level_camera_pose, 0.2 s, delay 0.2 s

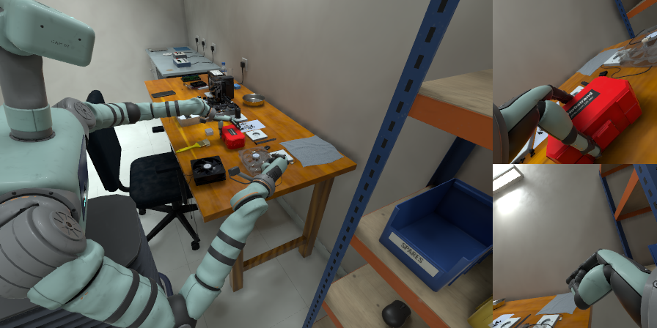R 86 398 579, -1 25 97, 86 -49 14, 0, tips 18 37 67, 15 41 105, 5 37 63. L -72 562 1024, 33 94 -10, -91 30 -28, 81, tips 14 10 103, 17 -91 103, 3 -88 106. Camera 1352, 1 59 81, 100 -1 0
R522599395499525597586451514000t500500500i500500500m500500500 L482641506533594490409530472081t500500500i500500500m500500500

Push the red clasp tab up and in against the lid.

R522600395t501500500 L482641506534594490409530472072t500491502i500504501m500503500
